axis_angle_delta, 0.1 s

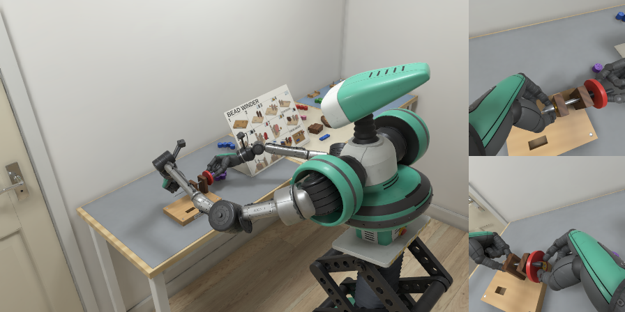R 658 128 879, -3 89 -46, 100 0 -8, 8, tips 15 30 124, 16 63 124, 7 44 70, -10 40 61, -21 39 56. L 657 248 878, -30 -50 -81, -94 0 34, 3, tips 15 -33 124, 16 -58 126, 7 -45 63, -10 -43 55, -22 -42 51. Base. Camera -470 1009 1773, 65 -58 -50, -69 -72 -6

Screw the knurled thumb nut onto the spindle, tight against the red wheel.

right position: -0.2 0.0 0.1; rotation: 0.01 -1.00 -0.01 27.0; gripper: 0.8; thumb: 0.0 0.0 0.0; index: 0.0 0.0 0.0; middle: 0.0 0.0 0.3; ring: 0.0 0.0 0.3; little: 0.0 0.0 0.2
left position: 0.0 0.0 0.0; gripper: 0.0; thumb: 0.2 -2.1 -0.8; index: 0.4 2.2 -0.9; middle: 0.0 0.0 0.0; ring: 0.0 0.0 0.0; little: 0.0 0.0 0.0
base: 0.0 0.0 0.0
